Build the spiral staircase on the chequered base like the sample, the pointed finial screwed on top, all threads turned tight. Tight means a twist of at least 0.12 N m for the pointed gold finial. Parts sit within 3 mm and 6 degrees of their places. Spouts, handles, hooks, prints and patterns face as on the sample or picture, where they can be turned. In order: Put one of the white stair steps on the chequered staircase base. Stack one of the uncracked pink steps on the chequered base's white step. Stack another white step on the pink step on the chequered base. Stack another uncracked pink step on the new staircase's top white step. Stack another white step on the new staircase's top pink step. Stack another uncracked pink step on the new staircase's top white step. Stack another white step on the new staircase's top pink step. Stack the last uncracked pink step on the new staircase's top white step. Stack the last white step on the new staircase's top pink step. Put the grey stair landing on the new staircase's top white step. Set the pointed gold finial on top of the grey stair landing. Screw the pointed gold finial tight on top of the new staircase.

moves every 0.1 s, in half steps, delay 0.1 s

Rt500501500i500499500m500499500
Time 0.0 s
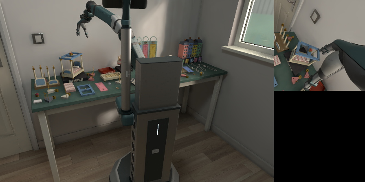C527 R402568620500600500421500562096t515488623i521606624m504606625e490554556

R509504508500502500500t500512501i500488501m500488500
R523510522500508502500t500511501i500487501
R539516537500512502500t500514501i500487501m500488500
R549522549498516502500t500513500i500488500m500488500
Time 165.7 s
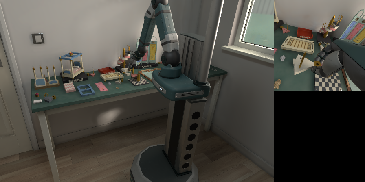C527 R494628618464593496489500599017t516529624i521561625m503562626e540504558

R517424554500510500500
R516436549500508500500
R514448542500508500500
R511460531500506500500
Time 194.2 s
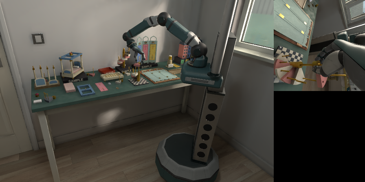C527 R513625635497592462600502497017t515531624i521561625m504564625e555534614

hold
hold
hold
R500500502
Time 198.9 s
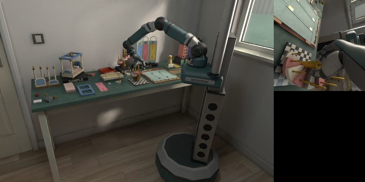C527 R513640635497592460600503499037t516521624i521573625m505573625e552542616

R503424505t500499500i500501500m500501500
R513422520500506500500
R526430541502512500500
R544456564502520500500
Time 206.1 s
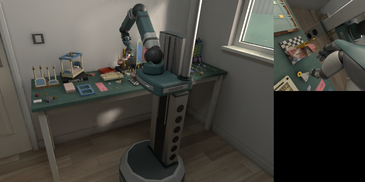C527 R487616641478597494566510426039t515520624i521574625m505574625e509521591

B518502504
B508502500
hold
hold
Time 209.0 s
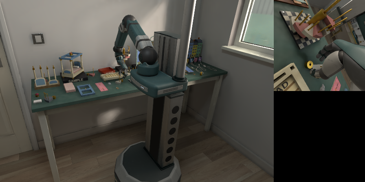C527 R477657634478597492569510428039t515520624i521574625m505574625e493539598

R500534500
R499524498
R499516498
R502510499
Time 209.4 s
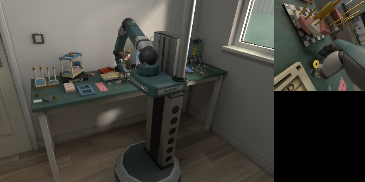C527 R477664634478597493569510428039t515520624i521574625m505574625e492544600

hold
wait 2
Rt500504500i500496500m500495500
hold
Rt500504500i500496500
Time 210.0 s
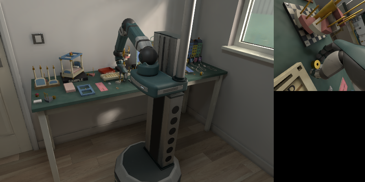C527 R477665634478597493569510428038t515521624i521573625m505573625e492545601

Rt500504500i500496500m500495500
Ri500496500m500495500
Rt499503500i500496500m500495500
Rt499503500i500496500m500495500
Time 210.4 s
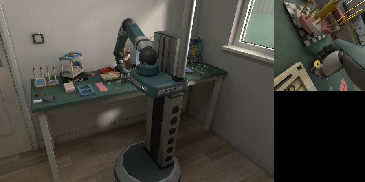C527 R477665634478597493569510428027t516525624i521568625m505566625e492545601

Rt500504500i500496500m500495500
Rt500499500i500496500m499500500
Ri500496500
Rt500504499i500499500m500498499
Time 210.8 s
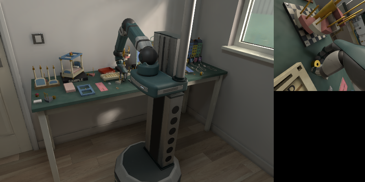C527 R477665634478597493569510428022t515527624i521564625m504563626e492545601

Rt501514497i500495498m500494498
Rt501516496i500494498
Rt501512497
Rt501513497i499493498m501494498
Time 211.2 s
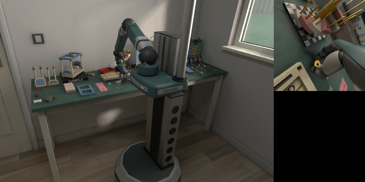C527 R477665634478597493569510428019t515528624i521562625m504562625e492545601

Rt501515496i499491497m501493498
hold
Rt501516495
hold
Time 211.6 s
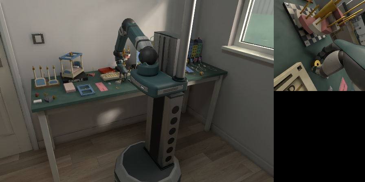C527 R477665634478597493569510428018t515529624i521562625m504562626e492545601

R500494500
R500482500
R497466499
R493452497
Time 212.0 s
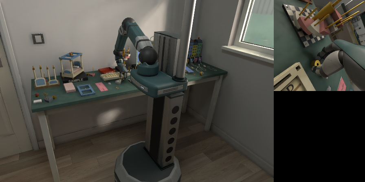C527 R477662634478597493569510428018t515529624i521562625m504562626e493544600

R480446492500496500500
R458446484500488500500
R436450476500482500500t501518495i499490497m500491497
R423454467500480500500t501520494i499488496m500491496
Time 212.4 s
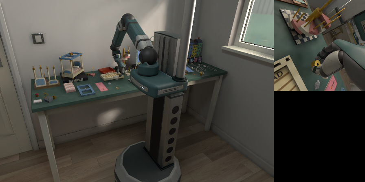C527 R470650631478597492573511433018t515529624i521562625m504562626e491537595

R420456462500478500500t502522492i499487495m500490495
R420456459500478500500
R423458457500478500500t502522493
R426460453498478501500
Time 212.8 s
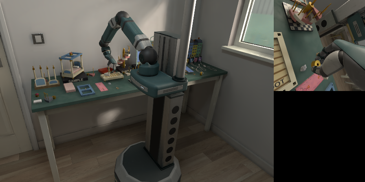C527 R452641622480597489583511446017t516529624i521562625m503561625e482533586

R428458449498476501500
R431458447498478501500
R433458443500478500500
R434458441500478500500
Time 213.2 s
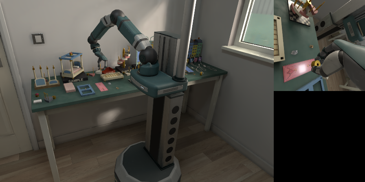C527 R435631610483597485591510461017t516529624i520562625m503561625e475530577

R437458438498478501500
R441458436498478501500
R444460434500478500500
R447460432500480500500t501522492
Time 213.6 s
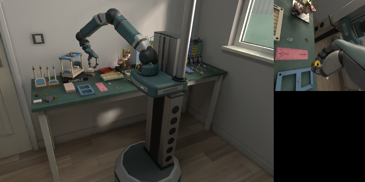C527 R421622595485597482597511477017t516529624i520562625m503561625e469528567

R449460431500480500500
R455462432498480501500
R462466439498482501500
R470472448498484501500
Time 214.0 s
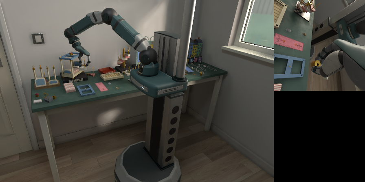C527 R410614578488597480599511492017t515529624i520562625m503561625e465527557

R477478458500488500500
R484484469500492500500t500519494i500490496m501491496
R491490482500494500500t499515496i500492498m501492497
hold
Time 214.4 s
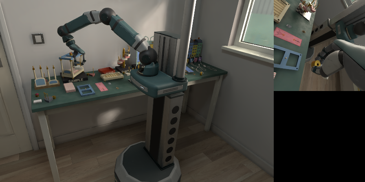C527 R405609569490597479599511501017t515529624i521562624m503562625e463527551

hold
hold
hold
R500500500
hold
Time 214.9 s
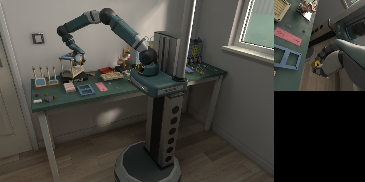C527 R405609569490597479599511501018t514529624i521561625m504562625e463527551

Rt502516495 B495500499
B487500498
B477500497
B468500497
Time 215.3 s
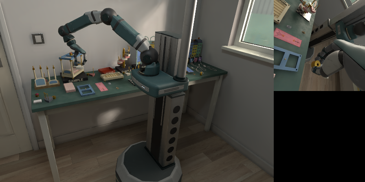C527 R408609571490597479599510501018t514529624i521562625m504562625e465527552

B460500497
B453500496
B446500494
B441500493
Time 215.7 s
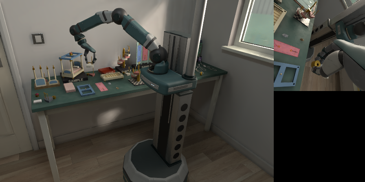C527 R425609582490597479599510499018t514529624i521562625m504562625e480527561

B437500492
B434501491
B432501491
B432500493
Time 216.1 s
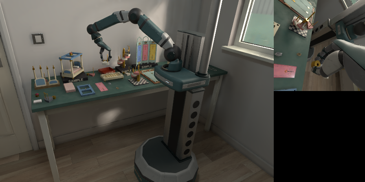C527 R451609599489597479599511497018t515529624i521562625m504562625e505527576

B434500494
B436501492
B439501492
B444500494
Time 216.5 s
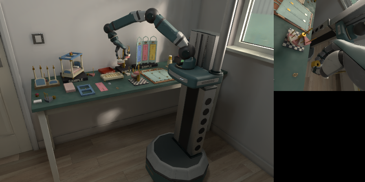C527 R478609615488597480599511494018t515529624i521562625m504562625e532527591

B451500495
B458500494
B465500495
B474500497
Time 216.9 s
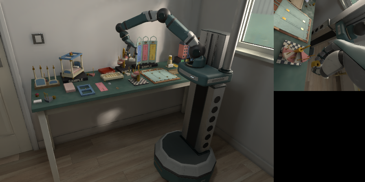C527 R498609626488597480599511493018t515529624i521562625m504562625e552527602

B483500498
hold
hold
hold
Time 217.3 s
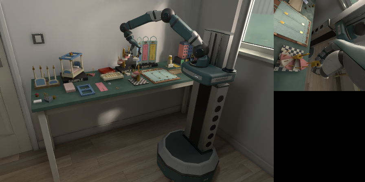C527 R504609629488597480599511492018t515529624i521562625m504562625e560527606

hold
hold
R513506507499502498500
R525514516497504497500
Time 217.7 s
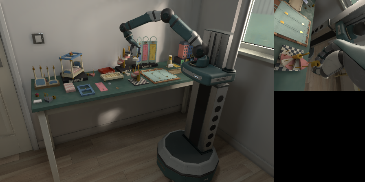C527 R504609629488597480599511492018t515529624i521562625m504562625e560527605

R535516521496506495500t502516496m501491496
R536516522496506495500
R531516516497506497500
R524512511497504497500
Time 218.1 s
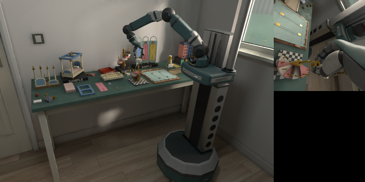C527 R511613634490597478599507488018t515529624i521562625m504562625e562526608

R512504506
hold
hold
hold
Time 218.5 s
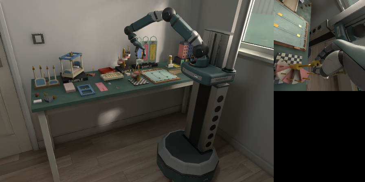C527 R514614635491597477599506486018t515529624i521562625m504562625e563526610

hold
R500506500501500502500
R499512498500498503500
R499514498500498503500
R500514500
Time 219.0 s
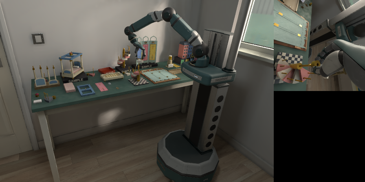C527 R513615634490597477599507487018t515529624i521562625m504562625e563526610

R502514499
R502514499
R500514500
R500512500
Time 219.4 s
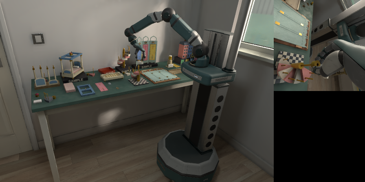C527 R514618634490597477599508487018t515529624i521562625m504562625e562526610

R500508500
hold
hold
hold
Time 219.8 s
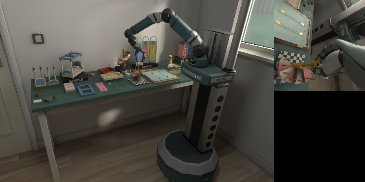C527 R513620634490597477599508487018t515529624i521562625m504562625e562527610

R500500500
R500504500
R500508500
R500510500
R500510500
R500510500
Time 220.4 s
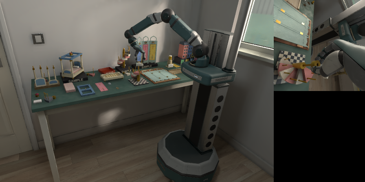C527 R513622634490597477599508487018t515529624i521562625m504562625e561528610

R500508500
hold
hold
hold
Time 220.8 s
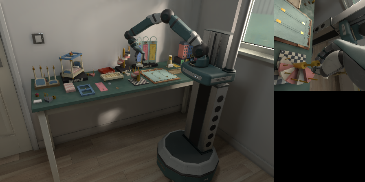C527 R513623634490597477599508487018t515529624i521562625m504562625e561529611

R500508500498498501500
R501518502
R501526502498498501500
R500530500498498501500
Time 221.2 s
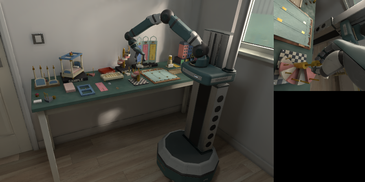C527 R514626635489597476599508488018t515529624i521562625m504562625e560529611

R500532500498498501500
R500534500498496501500
R500530500
R501524502498498501500
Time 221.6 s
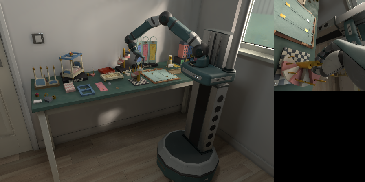C527 R514633634489596475599509491018t515529624i521562625m504562625e558532612

R501518502
R500512500
R500506500
hold
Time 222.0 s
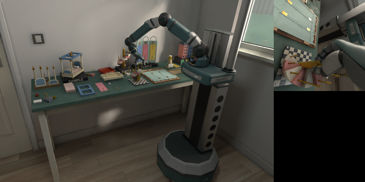C527 R514637635489596474599509491018t515529624i521562625m504562625e557535613

hold
Rt501508498i500496499m500496498
Rt499500500i500499500m500499500
Rt500498500i500502500m500502500
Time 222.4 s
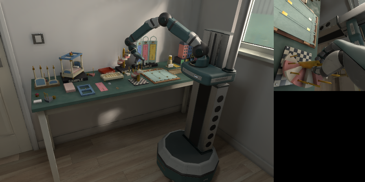C527 R514637635489596474599509491019t515528624i521562625m504562625e557534613

Rt500496500i500504500m500504500
Rt500491500i500512500m500512500
Rt500491500i500511500m500512500
Rt500495500m500508500
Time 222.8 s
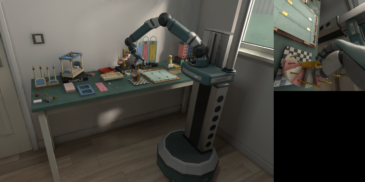C527 R514637635489596474599509491032t515522625i521569625m504569626e557535613

hold
Rt500501500
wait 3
R500480500
R500456500
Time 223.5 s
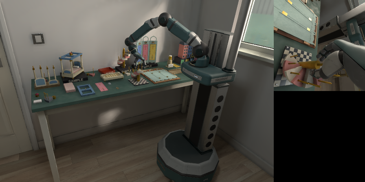C527 R514637635489596474599509491040t515519625i521574625m504575626e557535613

R502436499
R500426500498498501500
R493418501497492505500
R487420503495488509500
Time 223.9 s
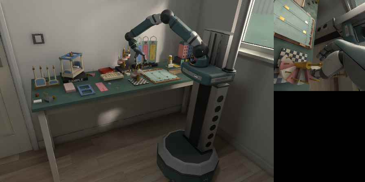C527 R514624635488596474599510492040t515519625i521574625m504575626e561528611

R480444503493480513500
R474472506491474518500
R469490507491472520500
R469496507492470522500
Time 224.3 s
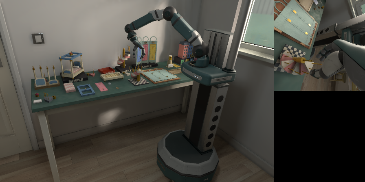C527 R509612635483593467598520505040t515519625i521574625m504575626e564524609

R471498505493470521500
R472500507493470521500
R472500507495470519500
R472500507495470519500
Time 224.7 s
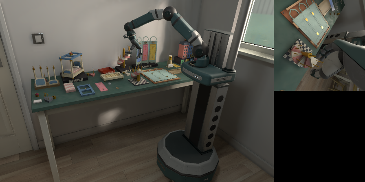C527 R502611636478588457590535526040t515519625i521574625m504575626e564524609

R474500506497468518500
R474500506497468518500
R472498507498468517500
R475498507499468518500
